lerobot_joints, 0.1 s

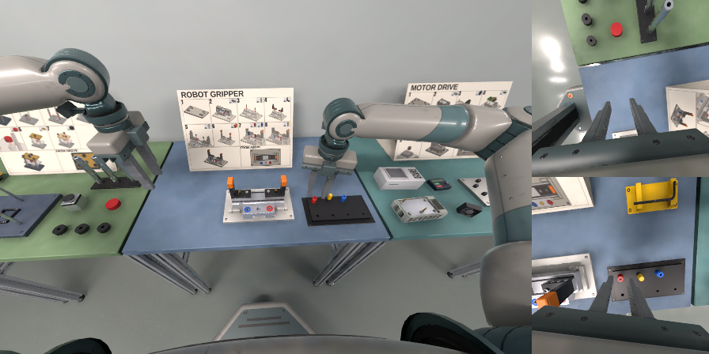R joints 91 45 -88 128 91 -91 98, 473 -189 66, 0 0 -100, -26 -96 0, 33. L joints 114 57 -102 124 105 -89 -26, 482 290 157, 0 0 -100, 100 -3 0, 43. Torso joints 649. Base. Camera 134 -4 523, 67 -4 -74, -6 -100 0
{"right_j1.pos": 90.6, "right_j2.pos": 44.9, "right_j3.pos": -88.5, "right_j4.pos": 128.0, "right_j5.pos": 91.5, "right_j6.pos": -91.3, "right_j7.pos": 98.3, "right_grip.pos": 26, "left_j1.pos": 113.7, "left_j2.pos": 57.4, "left_j3.pos": -102.1, "left_j4.pos": 124.3, "left_j5.pos": 104.5, "left_j6.pos": -89.5, "left_j7.pos": -26.1, "left_grip.pos": 34, "t1.pos": 649.4, "forward.pos": 0.0, "left.pos": 0.0, "turn_left.pos": 0.0}

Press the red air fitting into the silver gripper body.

{"right_j1.pos": 90.5, "right_j2.pos": 45.0, "right_j3.pos": -88.5, "right_j4.pos": 128.0, "right_j5.pos": 91.4, "right_j6.pos": -91.3, "right_j7.pos": 98.3, "right_grip.pos": 26, "left_j1.pos": 113.7, "left_j2.pos": 57.4, "left_j3.pos": -102.1, "left_j4.pos": 124.3, "left_j5.pos": 104.5, "left_j6.pos": -89.5, "left_j7.pos": -26.1, "left_grip.pos": 34, "t1.pos": 649.3, "forward.pos": 0.0, "left.pos": 0.0, "turn_left.pos": 0.0}
